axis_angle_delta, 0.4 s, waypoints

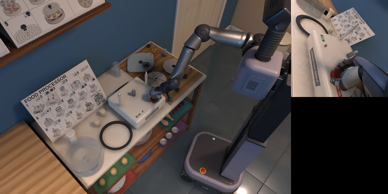R 499 126 98, 1 1 -100, 98 21 1, 19, tips 13 23 104, 20 56 105, 5 55 104, -8 36 47. Base. Camera 181 923 1257, 26 -55 -80, -90 -43 0

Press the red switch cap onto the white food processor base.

position: 0.0 -0.1 0.0; rotation: -0.67 0.74 0.02 0.2; gripper: 2.6; thumb: 0.0 -0.4 0.0; index: 0.0 0.5 0.0; middle: 0.0 0.4 0.0; ring: 0.0 0.0 0.0
